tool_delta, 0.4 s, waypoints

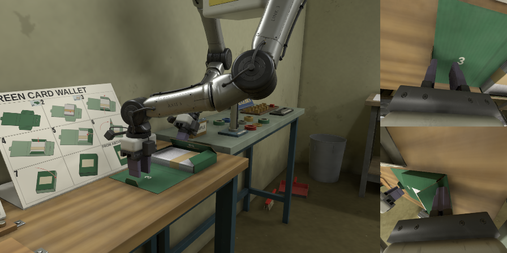R -34 324 1115, -31 83 -46, 47 55 69, 0. L -143 324 827, 0 100 0, 56 0 83, 29. Base. Camera 363, 0 23 97, 100 -1 0

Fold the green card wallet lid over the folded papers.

R500501505497500500500 L454459510501500500500 B500500500
